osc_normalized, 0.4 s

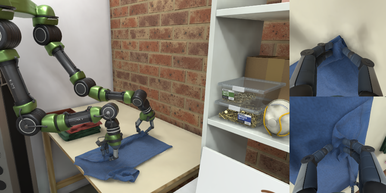R 476 -179 34, -30 31 -90, -62 66 44, 24, tips 0 -21 146, 12 20 147, -12 20 147. L 644 100 32, -22 24 -95, 97 12 -20, 23, tips 0 21 146, 12 -20 147, -12 -20 147. Base. Camera 653 -1106 587, 0 96 -27, 100 0 0

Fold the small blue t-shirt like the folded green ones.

[0.014, -0.011, 0.001, -0.050, -0.054, 0.001, 0.65, 0.000, 0.000, 0.000, 0.000, 0.000, 0.000, 0.000, 0.000, 0.000, 0.011, -0.011, -0.001, -0.025, -0.025, 0.003, 0.64, 0.000, 0.000, 0.000, 0.000, 0.000, 0.000, 0.000, 0.000, 0.000, 0.000, 0.000, 0.000]
